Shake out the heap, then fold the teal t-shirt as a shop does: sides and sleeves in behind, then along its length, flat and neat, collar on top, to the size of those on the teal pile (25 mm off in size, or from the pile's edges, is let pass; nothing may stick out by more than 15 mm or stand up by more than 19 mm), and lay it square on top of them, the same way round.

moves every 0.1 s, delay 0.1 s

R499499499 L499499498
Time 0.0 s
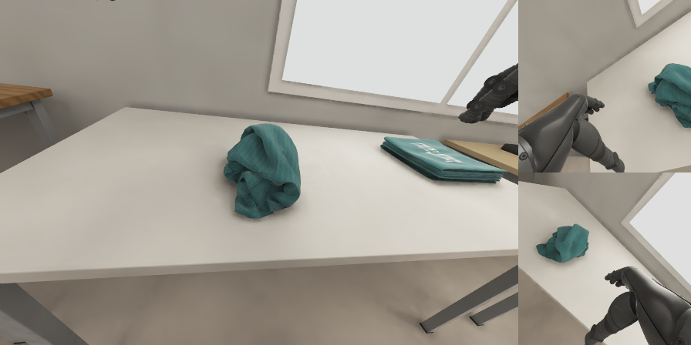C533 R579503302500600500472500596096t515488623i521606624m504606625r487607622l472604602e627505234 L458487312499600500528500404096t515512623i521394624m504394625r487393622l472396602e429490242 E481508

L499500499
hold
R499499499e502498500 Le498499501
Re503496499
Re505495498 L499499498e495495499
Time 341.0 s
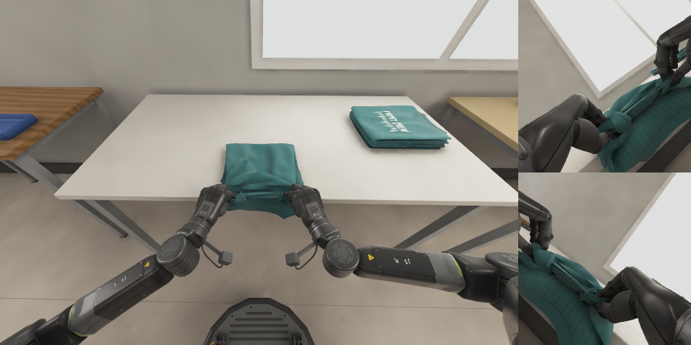C548 R525617336475564573479423561001t515536625i522552626m503552627r487549622l472550609e618591269 L479617336527565571477576440000t515465624i520450626m503451626r487452622l472451609e394614245 E500542

Rt500492499i499513499m500510498r500513500l500514500 Lt500507501i501486501m501486500r500487500l499484501
Rt501490500i499509498m501513499 Lt500510501i500484500m501487499r501493499l501490499
Ri500509498m501507499r501504498l501506499 Li500491499m501493500r501496499l501495499
Rt500497500i500504500m500503500r500503499 Lt500502500i500498499l501497499
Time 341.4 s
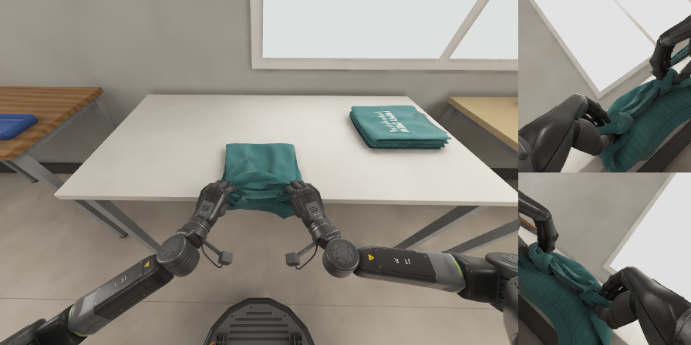C548 R525617336475564573479423561020t515529624i521563625m504565625r487563622l472565609e618591269 L478617336527565571477576440022t515471624i521434626m504435625r488438622l472435610e393614245 E500542

Ri500502500 Lm500500501
Rt500501501 Lm500501500
Rt500505500m500501500r500497500l500497500 Li500501500
Rt501509499i500498500m500499500
Rt501512497i500496499m500498499r500497500l500496500
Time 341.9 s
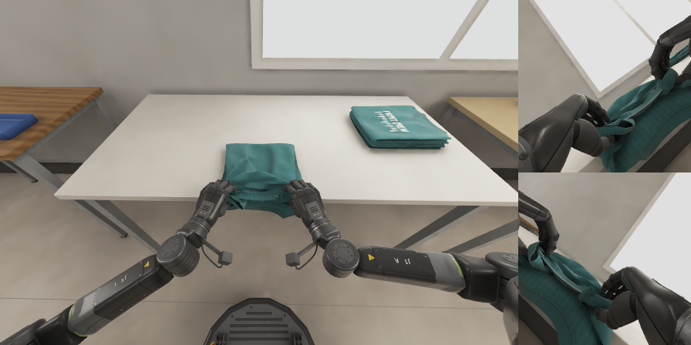C548 R525617336475564573479423561023t515528625i521566625m504566625r487565621l472567609e618591269 L478617336527565571477576440023t515472624i521434625m504434626r488435622l473432609e393614245 E500542

Rt500507498r500498500
Rt500502500i500499500m500499500r500498500l500498500
Rt499497501i500501501
Rt499496501i500502501
Ri500501500r500498500l500499500
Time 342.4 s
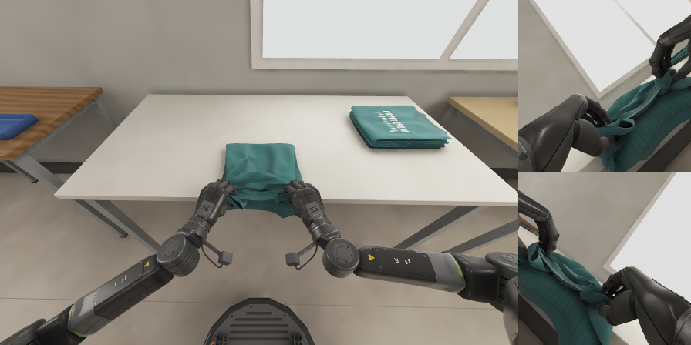C548 R525617336475564573479423561013t516536623i521564625m504564625r487561621l472563609e618591269 L478617336527565571477576440022t515472624i521435625m504434626r488435622l473432609e393614245 E500542

hold
hold
Rt500499500
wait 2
R500500497499500500500t500499501 L500499497
R500499494498500500500 L500499494498500501500
R501499489496500499500 L499499489496500501500
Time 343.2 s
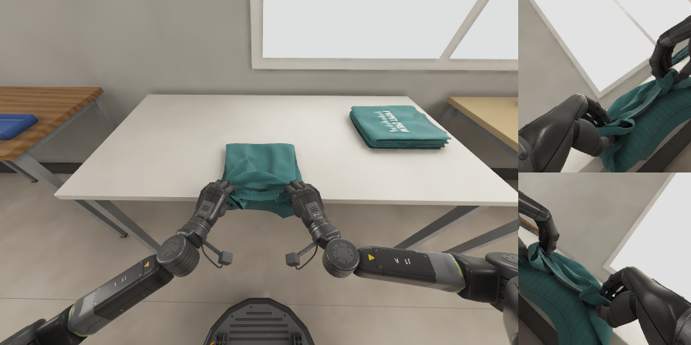C548 R525617335475564573479423561017t515533624i521564625m504564625r487559621l472562609e618591268 L479617336527565571477576440022t515472624i521435625m504434626r488435622l473432609e393614244 E500542

R501497485494500498500i500501501 L499498486494500502500
R501496486491500497500 L499496486491500503500
R500494490488500496500 L499494490488500504500
R501491496486500495500i500499500l500499500 L498491495486500505500
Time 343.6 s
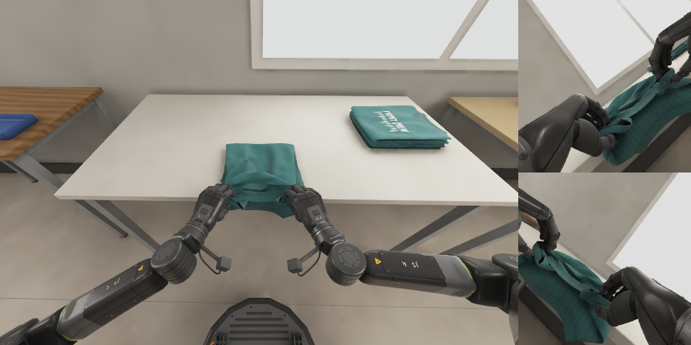C548 R525616330477571567477429567018t515532625i521565626m504564625r487559621l472562609e620589268 L478616331525571566475571434022t515472624i521435625m504435626r488435622l473432609e391611246 E500542

R501488499485500494500t500498500i500498500m500499501r500502500l500501500 L498488499485500506500
R502485501485500494500t500496500i500500499m500501501r500507500l500506500e500477520 L498484502485500506500e498483538
R501483502484500495500i500501500m500501500 L499482502485500506500
R502482503485500495500 L498482503485500506500
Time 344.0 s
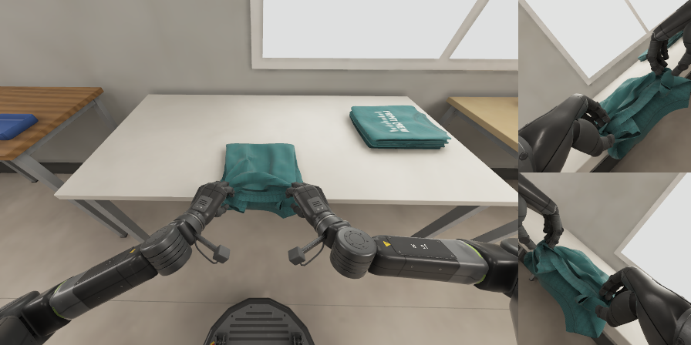C548 R526613329482582554473443578018t515531625i521564626m504564625r487560621l472562609e620583273 L477613329520582553471557423022t515472624i521435625m504435626r488435622l473432609e389606257 E500542

R501482504486500495500r500501500 L499482504486500505500
R502483507487500495500 L498482507487501505500
R502484510489500496500 L498484510489501504500
R502484513490500497500 L498484513490500503500
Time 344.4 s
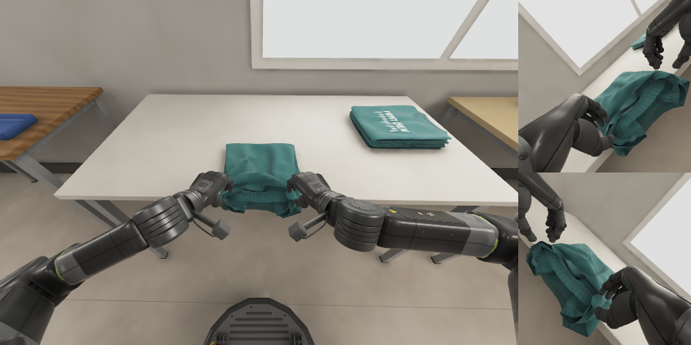C548 R527606330489593534470464588022t515529625i521566626m504565625r487566621l472568609e619574280 L476606330513593534467536413022t515472624i521435625m504435626r488435622l473432609e392600271 E500542

R502486514491500497500 L499486514491500503500
R501489512493500498500 L499488513493500503500
R501491509495500498500 L499491510495500502500
R501494505497500499500 L500494505
